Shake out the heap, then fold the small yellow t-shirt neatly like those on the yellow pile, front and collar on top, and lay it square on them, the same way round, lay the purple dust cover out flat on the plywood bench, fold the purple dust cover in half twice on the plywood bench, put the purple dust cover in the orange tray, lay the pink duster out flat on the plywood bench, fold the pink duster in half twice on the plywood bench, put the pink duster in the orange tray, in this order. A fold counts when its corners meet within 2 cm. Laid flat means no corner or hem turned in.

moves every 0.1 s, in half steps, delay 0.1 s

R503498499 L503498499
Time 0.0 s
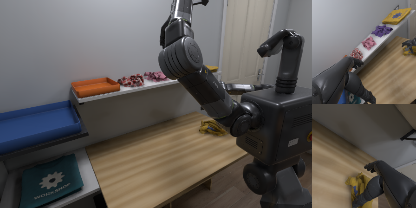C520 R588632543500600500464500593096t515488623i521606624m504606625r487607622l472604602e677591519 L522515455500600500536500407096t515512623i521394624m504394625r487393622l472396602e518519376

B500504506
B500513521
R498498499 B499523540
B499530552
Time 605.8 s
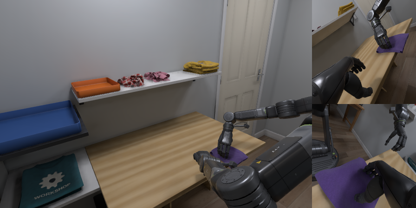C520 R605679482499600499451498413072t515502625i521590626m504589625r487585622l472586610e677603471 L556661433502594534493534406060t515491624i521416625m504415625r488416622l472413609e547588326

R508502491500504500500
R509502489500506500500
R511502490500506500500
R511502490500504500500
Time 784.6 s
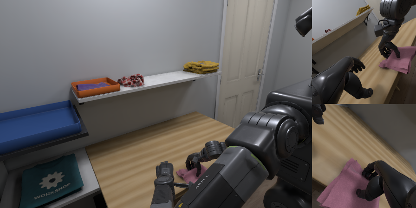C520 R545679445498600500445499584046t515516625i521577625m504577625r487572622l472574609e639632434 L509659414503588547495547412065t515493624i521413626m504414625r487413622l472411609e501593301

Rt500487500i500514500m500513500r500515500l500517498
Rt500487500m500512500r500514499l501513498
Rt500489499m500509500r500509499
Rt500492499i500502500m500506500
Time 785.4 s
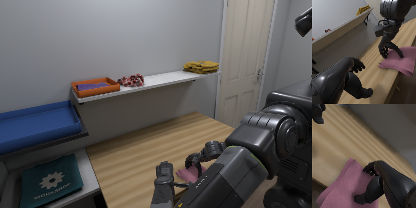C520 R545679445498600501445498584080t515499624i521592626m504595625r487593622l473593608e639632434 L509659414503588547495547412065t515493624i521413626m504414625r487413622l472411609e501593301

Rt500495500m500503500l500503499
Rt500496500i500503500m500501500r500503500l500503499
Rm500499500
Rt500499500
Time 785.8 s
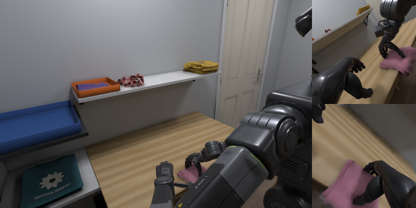C520 R545679445498600500445499584089t515493624i521596626m504598625r487596622l472597606e639632434 L509659414503588547495547412065t515493624i521413626m504414625r487413622l472411609e501593301

Rt500505501i500499500r500496500l500497501
Rt500511502i500496501m500498501r500495500
Rt500514502i500495501m500497500l500497501
hold
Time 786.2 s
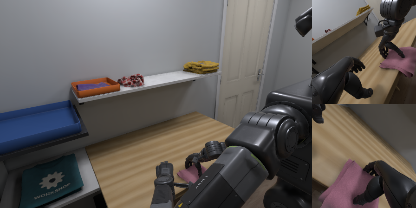C520 R545679445498600500445499584084t515496625i521594626m504597626r487593622l473591608e639632434 L509659414503588547495547412065t515493624i521413626m504414625r487413622l472411609e501593301

R501502503t501509501
Rt501506501r500499500l499503499
Rt501504500i500500499
Rt501503500i500501499m500501500
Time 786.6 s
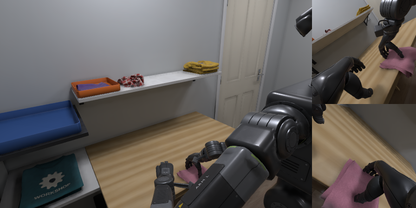C520 R545679445498600500445499584079t514500625i521592627m504595625r487592622l473590609e639632434 L509659414503588547495547412065t515493624i521413626m504414625r487413622l472411609e501593301

Rt501502500r500499500l500501500
Rm500500501r500498500
Rt501502500m500499500
hold
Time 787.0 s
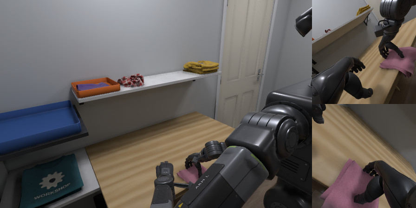C520 R545679445498600500445499584080t514499625i521593626m504595626r487590622l473592608e639632434 L509659414503588547495547412065t515493624i521413626m504414625r487413622l472411609e501593301

Rt501501500
Rt501502500r500499500l500499500
R500502504
R498502508
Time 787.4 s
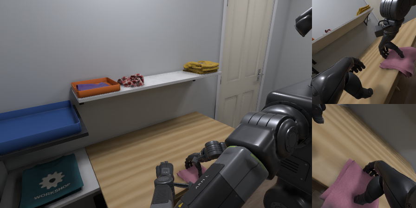C520 R545679445498600500445499584081t514498624i521593626m504594625r487589622l473591608e639632434 L509659414503588547495547412065t515493624i521413626m504414625r487413622l472411609e501593301

R495500511
R494500513
R494500513
R495500511
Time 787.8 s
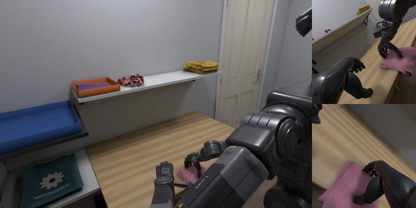C520 R544679447498600500445499584082t515497624i521593626m504594625r487589622l473591608e638632434 L509659414503588547495547412065t515493624i521413626m504414625r487413622l472411609e501593301

Rt500502501i500502500r500505500l500503499
Rt500500501i500504500m500503500r500508500l500507498
Rt500501501
Rr500504500
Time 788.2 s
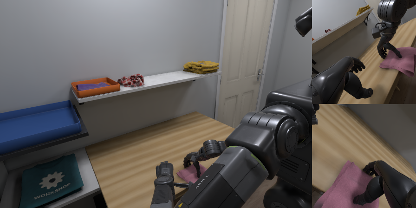C520 R543679447498600500445499584085t515496624i521596626m504596625r487595622l473596607e638631435 L509659414503588547495547412065t515493624i521413626m504414625r487413622l472411609e501593301

hold
Rl499502499
hold
Rt501502500
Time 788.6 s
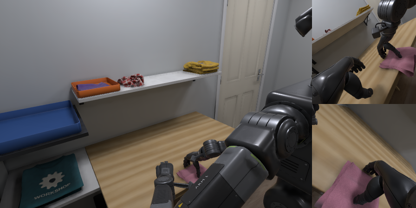C520 R543679448498600500445499584086t515496624i521597626m504597625r487597622l473596607e638631435 L509659414503588547495547412065t515493624i521413626m504414625r487413622l472411609e501593301

hold
Rt501503500
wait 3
R500500500
R499498497
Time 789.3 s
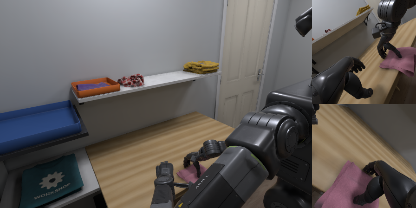C520 R543679447498600500445499584086t515496624i521597626m504597625r487597622l473595607e638631435 L509659414503588547495547412065t515493624i521413626m504414625r487413622l472411609e501593301

R500496496t501503501
R499492497t501503501
R501486498
R502480501
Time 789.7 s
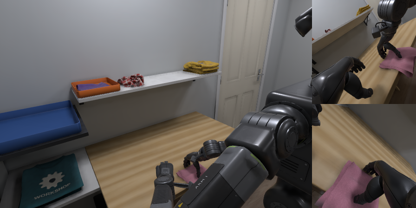C520 R543679447498600500445499584084t515498625i521597626m504597625r487597622l473595607e637632434 L509659414503588547495547412065t515493624i521413626m504414625r487413622l472411609e501593301

R503476502t500498500
R504474505
R503482502
R503492502
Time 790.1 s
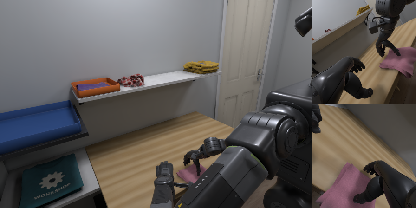C520 R543674447498600501445498584084t515498625i521597626m504597625r487597622l473595607e638631435 L509659414503588547495547412065t515493624i521413626m504414625r487413622l472411609e501593301

hold
hold
hold
hold
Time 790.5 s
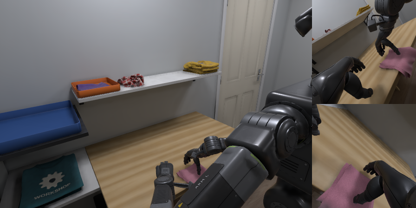C520 R544673447498600501445498584085t515497625i521597626m504597625r487597622l473596607e638631435 L509659414503588547495547412065t515493624i521413626m504414625r487413622l472411609e501593301

hold
hold
hold
hold
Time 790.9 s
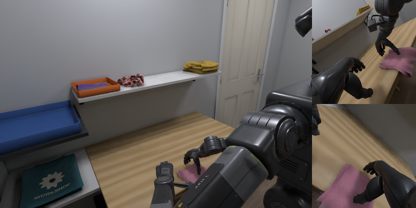C520 R544673447498600501445498584085t515497625i521597626m504597625r487597622l473596607e638631435 L509659414503588547495547412065t515493624i521413626m504414625r487413622l472411609e501593301

hold
hold
hold
R511486497505496503500t500498500i500502500m500501500r500502500l500503499 L508498495503500499500t500501500i500499500m500499500l500499500
R523472493512492507500 L513500487507498500500t500506500i500494500m500493500r500494500l500495498
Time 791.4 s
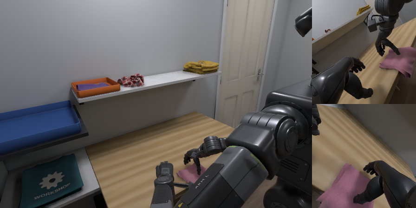C520 R544673447498600501445498584085t515497625i521597626m504597625r487597622l473596607e638631435 L509659414503588547495547412065t515493624i521413626m504414625r487413622l472411609e501593301

R538462488518486513500m500501500 L521502478512498500500t500511500i500489500m500488500r500489500l500491496
R547458484523484516500 L525502475514496499500
R553468483525484517500e572504516 L526504476516496500500
R552482480524484519500 L527506479516496500500
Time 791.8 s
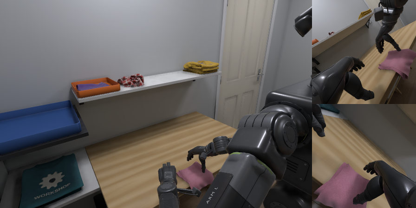C520 R550667445489599512439484578088t515495625i521599626m504598625r487599622l473598605e648633437 L512659410503585553497553415084t515503624i521403626m504403625r487403622l473406607e512601294

R552492480522484521500 L529510483516498500500
R553496478521484522500 L532510489516498500500
R551496477521486522500 L536512494516496500500e603554493
R550498476521486522500 L539512498517496499500e605550501
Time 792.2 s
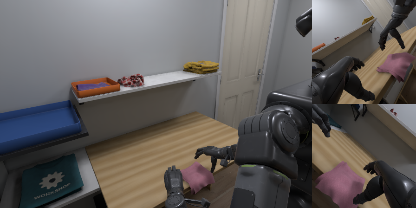C520 R560664441473593526435463566088t515495625i521599626m504598625r487599622l473598605e664633438 L518661407501578563498563422088t515505624i521402626m504402625r487402622l473405607e531612288

R544500478521486522500 L540516499515498498500e600544509
R540504480521486522500 L541518502516498500500e592538514
R535510481520486524500 L542520504516498500500e592536521
R532516482519488526500 L545522507519498500500e591532527
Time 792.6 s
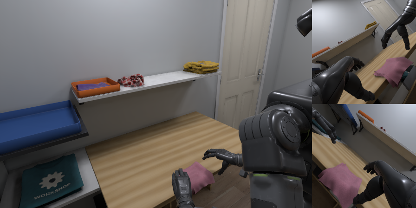C520 R568663437456582536437443553088t515495625i521599626m504598625r487599622l473598605e679631436 L526664406500570571500571430088t515505624i521402626m504402625r487402622l473405607e552621289

R529526483518490528500 L549526509519498500500e590528534
R528534482518490528500 L552530511519496500500e584526539
R523540486518490528500 L552534515519496500500e575524546
R515542491519490526500 L549538520519498500500e560524551
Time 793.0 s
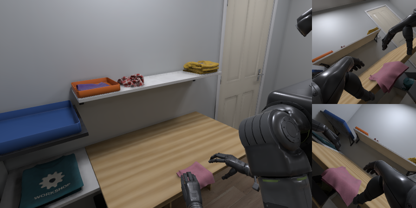C520 R574667432439567542445426539088t515495625i521599626m504598625r487599622l473598605e686630433 L536669408498560580501580440088t515505624i521402626m504402625r487402622l473405607e570627296

R500554496518490525500 L547550531521498501500e549528565
R487560499515494525500 L543556538521498501500e534532575
R480554502511496521500 L534550537516498500500e519526568
R482542503508498514500 L519536530510498499500
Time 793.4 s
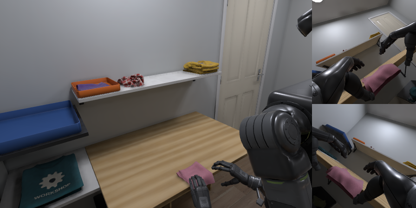C520 R575677431426549546459413525088t515495625i521599626m504598625r487599622l473598605e681633431 L546678413496547588502588453088t515505624i521402626m504402625r487402622l473405607e581633309

R488524504 L510520518505498499500
R495510501502500501500
hold
hold
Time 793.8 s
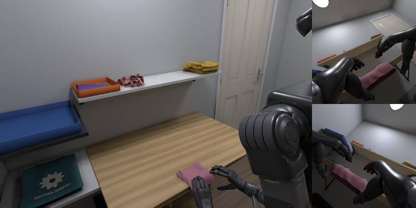C520 R572683431422542547464409521088t515495625i521599626m504598625r487599622l473598605e674636428 L549683417495542591503591458088t515505624i521402626m504402625r487402622l473405607e582636316

hold
hold
L497500501
R499500502 L496502500
hold
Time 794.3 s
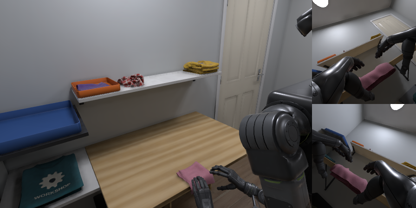C520 R572683431422542547464409521088t515495625i521599626m504598625r487599622l473598605e674636428 L549683417495542590503591458088t515505624i521402626m504402625r487402622l473405607e582636316

hold
hold
R496502502t500498500i500502500m500502500r500502500l500502499 L498502503t500502500i500497500m500498500r500497500l499495498
R495506504 L498504508502502501500
R493508507501500503500m500502500 L496506510
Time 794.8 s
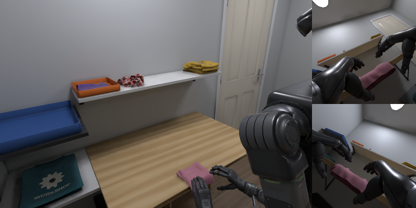C520 R572683432422542547464409521090t515494625i521599626m504598625r487599622l473599605e673636428 L549683417495542590503591458089t515505624i521401626m504401625r487401622l473404606e582636316

R493508507 L495506511503500499500
R491508506501500503500 L495508511503500499500
R493508507501500503500 L495506511
R492506509501500503500 L496506510502500501500
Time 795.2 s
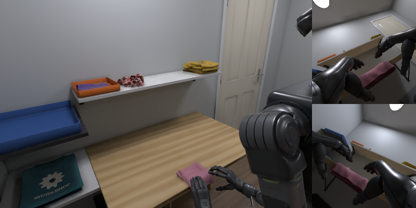C520 R571685433421540547465409521092t515493625i521601626m504600625r487601622l472600604e671637428 L548685419495540591502591460092t515507624i521399626m504400625r487399622l472400605e580637319

R492504509502500501500 L496506510503500499500
R490504508502500501500 L495504511504500500500
R492504509501500503500 L494504513
R492504509501500503500 L496504514502500501500
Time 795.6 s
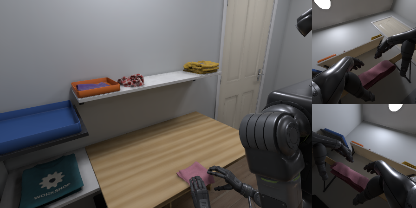C520 R569686434421539547467408520092t515493625i521601626m504600625r487601622l472600604e668637427 L547686421495538592502592462092t515507624i521399626m504400625r487399622l472400605e579638323

R490504508501500503500 L496502514e488504509
R490502508 L497502512503500499500e487504506
R489502510502500501500 L495502511e487504506
R491502511 L495502511
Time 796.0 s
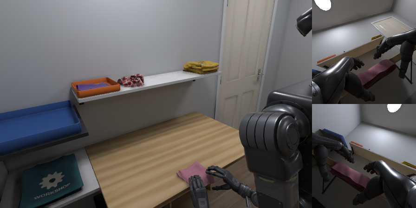C520 R567686436420537547469407519092t515493625i521601626m504600625r487601622l472600604e665637427 L547686424495537593501593463092t515507624i521399626m504400625r487399622l472400605e577639325

R491500511 L494502513
R491500511501500503500 L494502513502500501500
R491502511 L494500513
R492502509 L495500511
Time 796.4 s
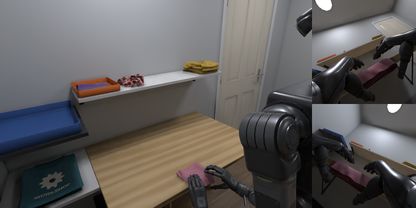C520 R566687438420536548470407518092t515493625i521601626m504600625r487601622l472600604e663638427 L546687426495536593501593464092t515507624i521399626m504400625r487399622l472400605e575640327

R492500509 L495500511500500500500
R491500511500500500500 L495502511
R493500512 L494500513503500499500
R493500512 L493500512
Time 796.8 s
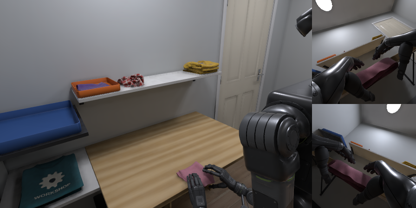C520 R564687439419535548470406518092t515493625i521601626m504600625r487601622l472600604e661638427 L545687428495535594501594465092t515507624i521399626m504400625r487399622l472400605e574641329

R493500512 L492500514
R493500512 L493500512
R494500510 L493498512
R493498512 L494498510
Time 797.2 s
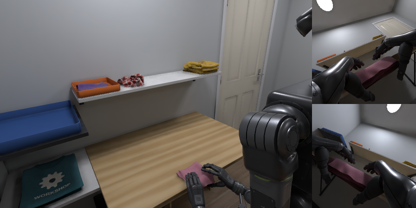C520 R563687442419535548470406518092t515493625i521601626m504600625r487601622l472600604e660637428 L543687430495534594502594466092t515507624i521399626m504400625r487399622l472400605e573641332

R493498512 L494500510
R493500512 L493500512
R494500510 L493500512
R495498511 L494498510
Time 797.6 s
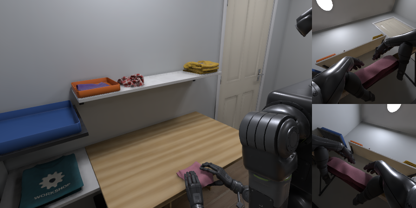C520 R561687444419535548470406518092t515493625i521601626m504600625r487601622l472600604e658637429 L542687432495534594501594466092t515507624i521399626m504400625r487399622l472400605e572641334

R496494507 L496492507
R499490502 L500488504
R500486500502500501500 L502488501
R503488499 L502488497
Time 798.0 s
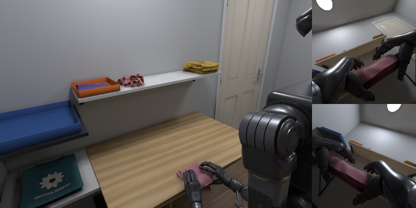C520 R560686445419535548470406518093t515493625i521601626m504600625r487601622l472600604e659637430 L541686434495534594501594466092t515507624i521399626m504400625r487399622l472400605e572641334

R502488497 L503488495
R504490493 L504490493
R504490493 L504492493
R504492493 L504492493
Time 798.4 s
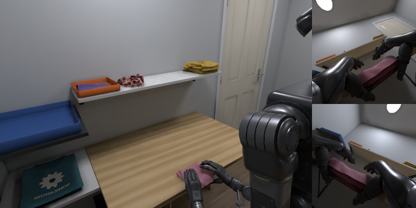C520 R561684444419534548471406517093t515493625i521601626m504600625r487601622l472600604e661636430 L542684433495534594502594466092t515507624i521399626m504400625r487399622l472400605e573641332

R504492493 L504492493e500498484
R505494491 L504492493
R505494491 L504492493
R504492493 L504492493
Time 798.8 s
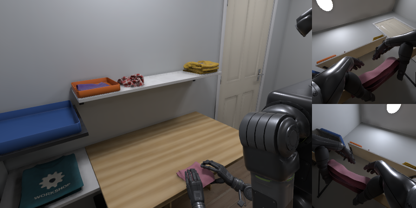C520 R562682442419534548471406517093t515493625i521601626m504600625r487601622l472600604e663636431 L543682431495534594502594466092t515507624i521399626m504400625r487399622l472400605e574641329

R504490493 L504492493
R503490495 L504492493
R503490495 L503490495
R503490495 L503490495
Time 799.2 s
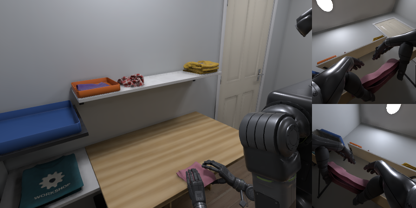C520 R563681441419534548471406517093t515493625i521601626m504600625r487601622l472600604e665636431 L544681429495534594501594466092t515507624i521399626m504400625r487399622l472400605e575640326

R503490495 L503490495
R502490497 L503490495
R502490497 L502490497
R502488497 L501488498
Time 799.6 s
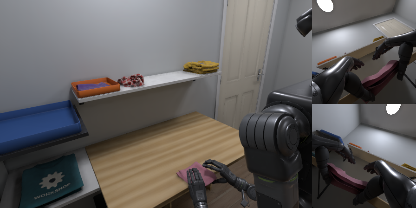C520 R564679439419534548471406517093t515493625i521601626m504600625r487601622l472600604e667636431 L545679428495534594501594466092t515507624i521399626m504400625r487399622l472400605e577639324

R501488498 L501488498
R501488498 L502488497
R501488498 L501488498
R501488498 L500488500
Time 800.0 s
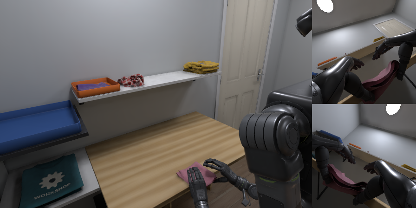C520 R564676439419534548471406517093t515493625i521601626m504600625r487601622l472600604e668635432 L545676427495534594501594466092t515507624i521399626m504400625r487399622l472400605e578639322

L500492500
hold
R499498502
hold
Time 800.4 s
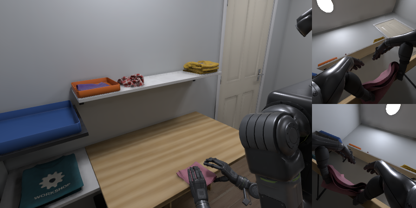C520 R565675438419534548471406517093t515493625i521601626m504600625r487601622l472600604e669635432 L546675427495534594502594466092t515507624i521399626m504400625r487399622l472400605e579638321

hold
hold
L499506497504500500500t500495500i500503500m500504500r500502500l500503501
R499500502 L501516494509500501500t500494500i500505500m500506500r500504500l500504502
